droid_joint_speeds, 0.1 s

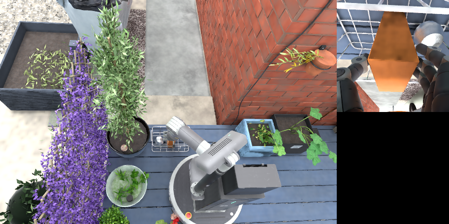R joints -53 72 -17 109 -2 -15 -30, 496 251 155, 34 0 -94, 1 100 0, 93, tips 0 -59 176, 30 57 178, 0 57 178, -30 57 178. Torso joints 324. Camera -301 478 2032, 49 -10 -87, -4 -100 9

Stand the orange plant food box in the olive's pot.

[0.00, 0.01, 0.00, -0.01, 0.00, 0.00, 0.00, 0.40, 0.000, 0.018, 0.000, 0.000, -0.027, 0.002, 0.000, -0.017, 0.000, 0.000, -0.023, 0.001, 0.000]
